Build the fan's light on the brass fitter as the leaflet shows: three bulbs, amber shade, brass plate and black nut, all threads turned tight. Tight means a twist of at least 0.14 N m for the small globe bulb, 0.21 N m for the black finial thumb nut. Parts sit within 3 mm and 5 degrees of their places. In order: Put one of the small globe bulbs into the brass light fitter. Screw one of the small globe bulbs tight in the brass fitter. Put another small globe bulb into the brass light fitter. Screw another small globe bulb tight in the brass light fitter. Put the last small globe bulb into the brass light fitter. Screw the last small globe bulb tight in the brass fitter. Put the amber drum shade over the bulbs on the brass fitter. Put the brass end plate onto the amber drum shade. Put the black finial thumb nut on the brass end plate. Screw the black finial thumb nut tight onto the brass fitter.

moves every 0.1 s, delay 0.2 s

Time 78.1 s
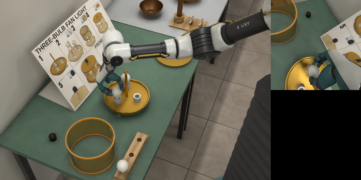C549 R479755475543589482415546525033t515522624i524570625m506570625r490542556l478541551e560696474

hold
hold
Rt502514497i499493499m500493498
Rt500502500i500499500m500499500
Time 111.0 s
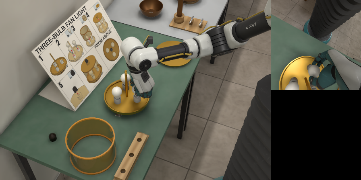C549 R500755476470588536564547440033t516523624i524570626m506572625r490540559l479540554e574701483

R494499498500551501500t501522494m500488496l500501498
R494498499500551501500r500501499
R494498500501551501500l500501499
R494498501501547501500
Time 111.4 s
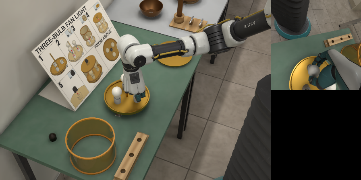C549 R500755475503588547507547412032t517523624i524570625m506572625r490541557l478541552e571699484

R496498500500530501500r499501499
R498498500
hold
R499498500501500501500
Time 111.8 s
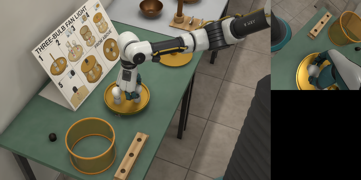C549 R499755475523588541467547418032t517523624i524570625m506571625r490542556l478542551e572698486

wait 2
Rt499517496i498491498m500492498r500501500
Rt500506499i499497499m500497499
Rt500499500i500501500m500501500r500499500
R499498500501495500500t500497500i500503500m500503500r500499500
R501498499500478500500t500496500i500504500m500504500
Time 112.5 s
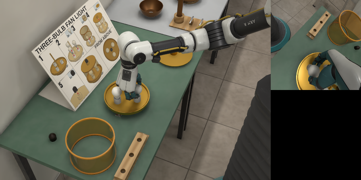C549 R499755475523588541466547418034t517522625i524570625m507572625r490543556l478542551e572698486

R504499498500460500500
R506499499500451500500i500503500m500501500
R506498499500450500500t499499500r500499502l500500503
R506498500500449500500t498500500r500499506l501498505
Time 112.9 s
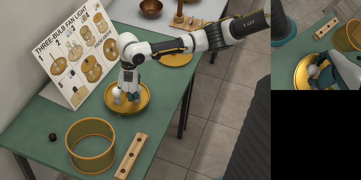C549 R499755475506588547500547412042t517518625i524575625m507576625r490541556l478542551e572699484

R506498502500450500500r500499505l500499503
R505499503500450500500i499500500l501498505
R504499503500449499500r500500502l501498503
R503499503500449499500r500500502l501499503
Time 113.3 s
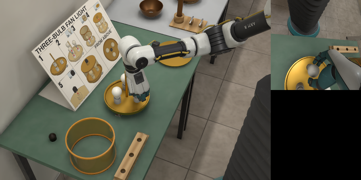C549 R500755476472588538559547435043t516518625i524576625m507575625r490540562l478540555e574701483

R503498504500450500500r500500502l500500502
R502498504500450500500r500500502
R501498504500452500500r500500502
R500498502500470500500
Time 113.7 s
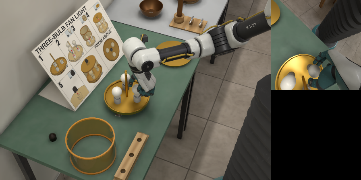C549 R500755476454588509588547492043t515518625i523576625m507575625r490540564l479539559e577701485

R500499500501489500500
R500499499501498500500
hold
hold
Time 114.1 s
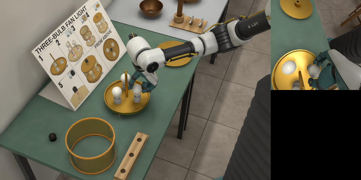C549 R500755477454588493585547524043t515518625i523576625m507575625r490540566l478539560e579701486

Rt500506500i500495500m500495500
hold
Ri500495500m500495500
Rt499500500i500495500m500501500
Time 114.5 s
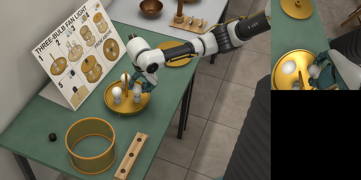C549 R500755477454588493585546525036t516521625i523572625m507573626r490540566l478539560e579701486

Rt500505499i500498500m500497499
R500498499500503500500t501514497i500495499m499493498r500501498l501500498
R500498497500521500500t501522495i499491498m499489497r500500497l501500497
R500498495500540500500t501517496i499493498m500491497r500500497
R500499494500549500500i499492498m500490497r500500497l501500497
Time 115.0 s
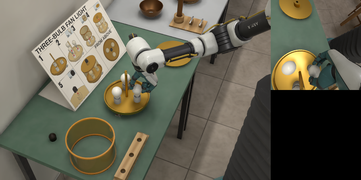C549 R500755477453588498587546514033t515523624i524571626m506572625r490540564l479539558e578702485

R499499493500550501500t502516496r500500497
R497498494500550501500r500500497l501500498
R496498495500551501500t501517496i499491498r500500497l500500498
R495498496500551500500t501520495i498490498m499489497l500500498
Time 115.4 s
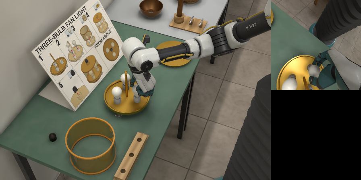C549 R500755476464588530575547453033t516523624i524571625m507572625r490540560l479539555e574701483

R495498496500551501500t501522494i498488497m499487496r500501498l500501498
R494498497500551501500t501523493r500501498l500501498
R494498498500550501500
R493498500501551501500t500523493r499501499l500501499
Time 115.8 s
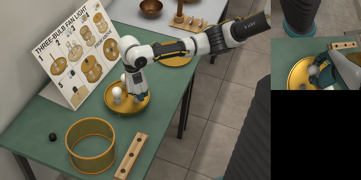C549 R500755476494588547523547415033t517523624i524571625m506571625r490541558l479540552e572700483

R494498500501548501500
R495498500501530501500
R497498500t499523493r500502499l500501499
hold
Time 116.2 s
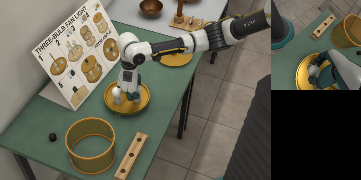C549 R500755475523588542469547418033t517523624i524570625m506571625r490541557l478541552e572698485

R498498500500500501500
hold
hold
R498498500501499501500t498518495i499492498m500492497
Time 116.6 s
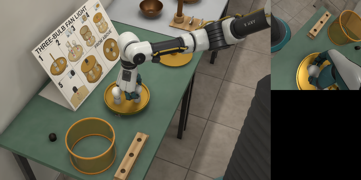C549 R499755475524588541467547418033t517522624i524570625m506571625r490543556l478542551e572698486

Rt499506499i500497499m500497499
Rt500499500i500501500m500501500
R499497500501496500500t500497500i500503500m500503500
R501498499500479500500t499496500i500505500m500505500
R504498499500460500500
R506499499500450500500i500502500m500502500r500499501l500499501
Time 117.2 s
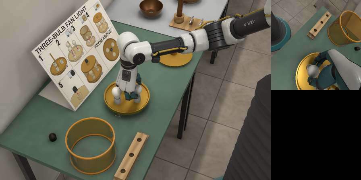C549 R499755475515588545484547413041t518518625i524574625m506575625r490543556l478542551e571698485

R507498499500449500500t499500500r500499502
R506498500500449500500t498500500r500498506l501498505
R505498502500449500500r500499504l501499504
R505499503500449499500r500499507l501498504
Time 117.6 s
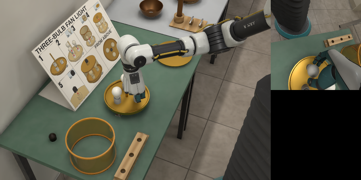C549 R500755475479588543547547425043t516517625i524575625m506576625r490541560l478540554e572700483

R504499503500450499500l501498503
R503499503500450500500r500499503l501499503
R503499504500450500500t500501500r500500502
R502498504500449500500
